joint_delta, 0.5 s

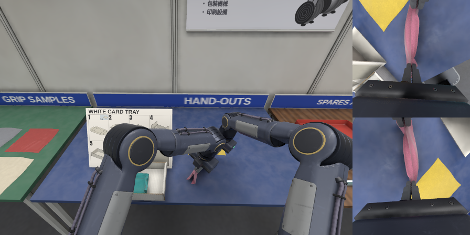R joints 7 46 13 76 -27 54 -119, 600 -195 888, 14 14 -98, 70 68 20, 2. L joints -35 61 8 71 -38 66 14, 503 -96 887, 15 14 -98, -70 -68 -20, 3. Torso joints 484. Base. Camera 61 -1 1512, 80 0 -61, 0 -100 0

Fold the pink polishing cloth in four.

R643449570644549307405498 L389546436520429500627497 B500500500
